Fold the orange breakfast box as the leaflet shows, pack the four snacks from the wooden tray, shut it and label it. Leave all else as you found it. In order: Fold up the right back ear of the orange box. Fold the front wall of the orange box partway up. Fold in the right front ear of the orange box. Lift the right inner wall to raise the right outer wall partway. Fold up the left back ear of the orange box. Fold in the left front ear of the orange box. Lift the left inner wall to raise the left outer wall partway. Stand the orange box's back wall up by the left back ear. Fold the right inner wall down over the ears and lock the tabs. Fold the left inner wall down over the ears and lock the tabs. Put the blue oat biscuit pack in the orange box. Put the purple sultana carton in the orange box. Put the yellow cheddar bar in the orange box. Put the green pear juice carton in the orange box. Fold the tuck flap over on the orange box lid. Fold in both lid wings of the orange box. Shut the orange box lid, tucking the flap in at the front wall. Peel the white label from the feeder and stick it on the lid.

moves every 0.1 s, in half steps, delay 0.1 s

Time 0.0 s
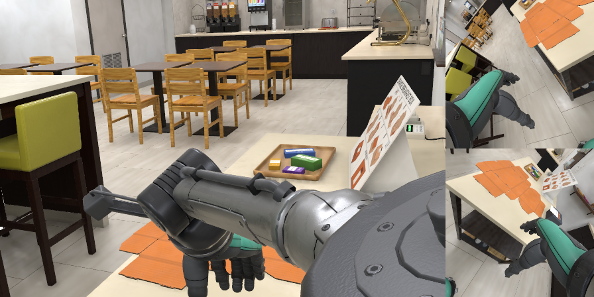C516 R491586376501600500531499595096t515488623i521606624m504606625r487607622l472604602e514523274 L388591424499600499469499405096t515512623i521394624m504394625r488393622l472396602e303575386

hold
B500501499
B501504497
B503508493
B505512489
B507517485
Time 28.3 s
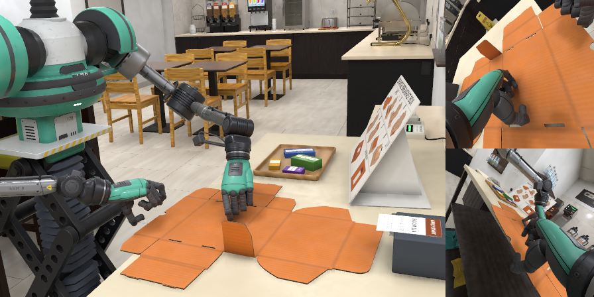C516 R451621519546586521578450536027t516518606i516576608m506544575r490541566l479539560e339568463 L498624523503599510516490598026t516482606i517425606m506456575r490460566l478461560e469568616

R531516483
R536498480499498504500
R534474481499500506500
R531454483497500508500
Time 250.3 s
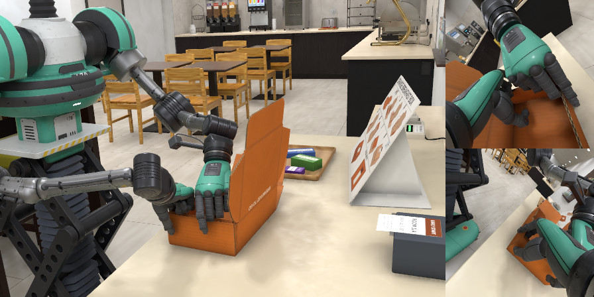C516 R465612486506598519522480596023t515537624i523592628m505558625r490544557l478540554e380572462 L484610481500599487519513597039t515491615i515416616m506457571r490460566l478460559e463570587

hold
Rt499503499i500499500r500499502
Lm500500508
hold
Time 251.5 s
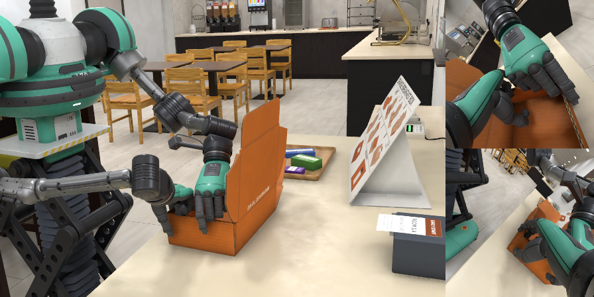C516 R465612486507598519522480595027t515534624i524592625m506558626r490542559l478539560e379573462 L484610482500599487519513597039t515491615i515416616m507458574r490460566l478460559e463570588

R493546493t500498500i499494500 Lm499499507
Ri499494500
Rt500498500i499494500
Ri499494500
Ri499494500
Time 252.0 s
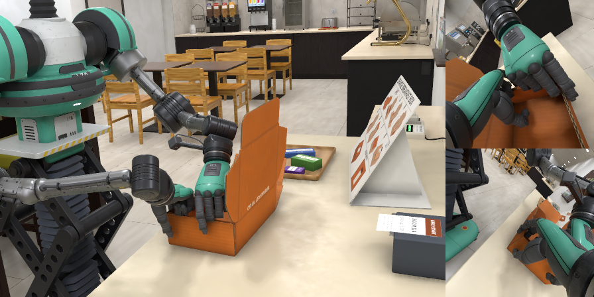C516 R465612486507598519522480595027t515530624i524586625m506559626r490542559l478539560e379573462 L484610482500599487519513597039t515491615i515416616m506458574r490460566l478460559e463570588

Rt500499500i499494500 Lm500498506
Rt500499500i499494500
Rt500499500i499494500
Rt500499500
Ri499494500
Rt500499500 Lm499498506
hold
Ri499494500
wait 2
Ri499495500 Lm500499506
Ri499495500
Ri499495500
Ri499495500
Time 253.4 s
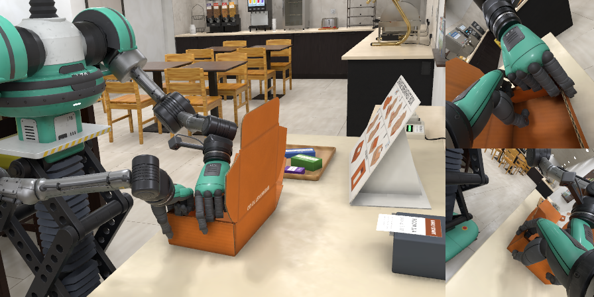C516 R465612486507598519522480595026t515529624i525581626m506559626r490542559l478539560e379573462 L484610482500599487519513597039t515491615i515416616m506457574r490460566l478460559e463570588

Ri499495500
Ri498495500
Rt501506499i498496500m500495498
Rt502520493i498489498m499488494r500499504l501500498
Rt504532487i497482497m499483491r500500502l501500497
Rt504528486i497481497m499482490r500501500 Lm499500506
Rt503527487i497483497m497481490r500501500l501500497
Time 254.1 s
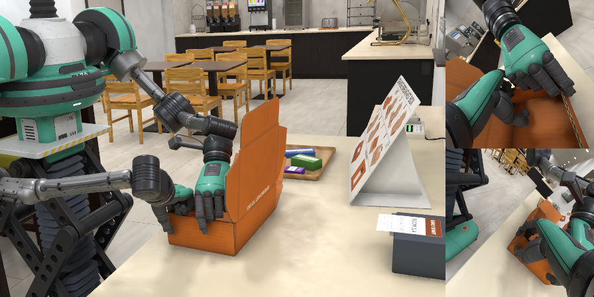C516 R465612486506598519522480595012t516539622i525576625m508556625r490543557l479539558e380573462 L484610482500599487519513597039t515491615i515416616m506457574r490460566l478460559e463570588

Ri497484497r500499500 Lm500500506
Rr500499500l501500498
Rt503527486r500499500l500500498
hold
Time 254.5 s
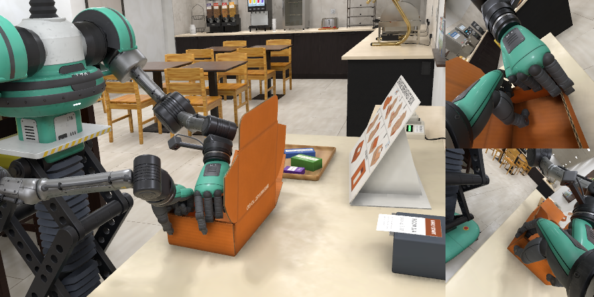C516 R465612486505598519522480596010t516539622i525572625m507555625r490544556l479539555e380572462 L484610481500599487519513597039t515491615i515416616m506457574r490460566l478460559e463570587

R495544493t503523490i498489498m497484492l500500498 L505544505t500494493i500505493m500500502
R495542493t502519492i498492498m498486493l500501498 L506538503t501489491i501510491m500500501
R495538493t501517493i497493498m497488494 L506534503t500497500i500502500m500501500
R493536493t501515495i496494499m496489495l500501498 L506528503t500496500i500503500m500501499r500500498l501500498
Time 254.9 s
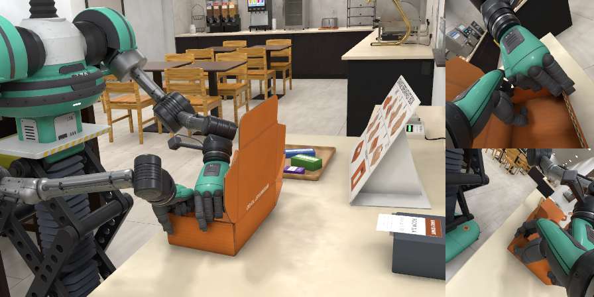C516 R465612486505598519522480596010t517538622i527572625m509555625r490544555l478540553e380572462 L484610481499599488519512597028t516483608i516424609m506456573r490460566l478460559e463570587

R495534493t501513495i497495499m497489495l500501499 L505520505t501491496i502508495m500500497r500500497
R495530493t501512496l500501499 L505514505t501489493i502511492r500500497l501500497
R495528493i498495499m498490495l500501499 L506506503t501492495m500500497r500500497
R495526493t500511496 L504498499t500504500i499499501m500502504r500500502l500500502
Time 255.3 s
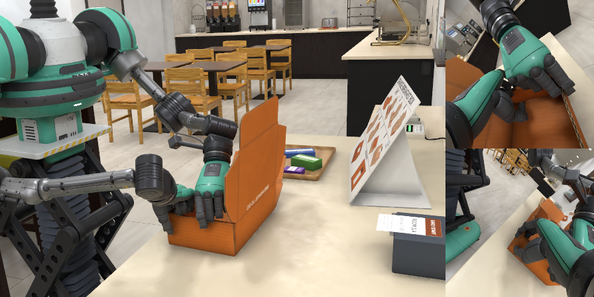C516 R465612486504598519521481596011t516538622i525573625m507555625r490544556l478541551e380572462 L484610481499599490519510598017t516474605i517428607m506455570r490460563l479460557e463570587

R495524493i498496499 L503482496i499498502m500502505r500500502l500500502
R497522493t501510496 L501460492m500502505r500500502
Rt501510497 L505444497500502500500m500500501r500500502l500500501
L510444512502504500500i500500499
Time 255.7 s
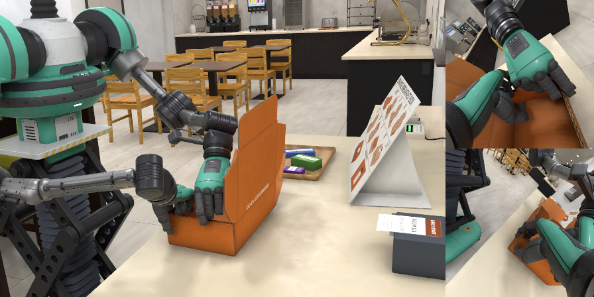C516 R465612486503598519522481596011t516538622i525573625m505555625r490544555l478541551e380572462 L484605481499600491519509598022t516479606i516426609m506457575r490460565l479460558e465568586

R498520498m501491496 L522454540502506498500i500501499
Ri498495500m500490496 L537470567503510496500
L548484589503514494500
L552490598505516495500
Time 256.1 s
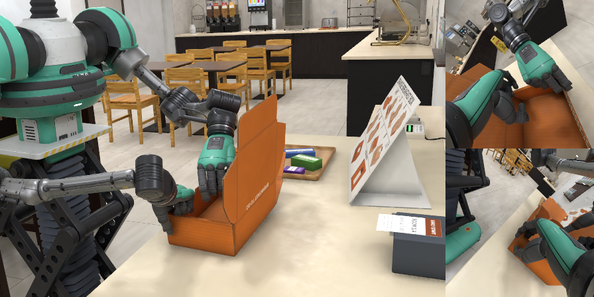C516 R465612486503598519522480596011t516538622i525573625m506555626r490544555l478541551e380572462 L489596491500600492524507597022t516479606i516427608m506457575r490460566l479460559e469567595

L554494598505516495500
L557500597505518495500
L561506595503518492500
L566510592503518492500
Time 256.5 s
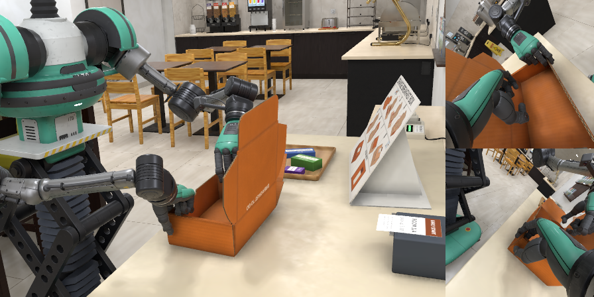C516 R465612486503598519522480595011t516538623i525572625m505555626r490544555l478541551e380572462 L500595511504600494536504593022t516479606i516427608m506457575r490460566l479460559e472565608

L563516586503518492500
L558524577503516492500
L545534560503512494500
L528548537503508496500
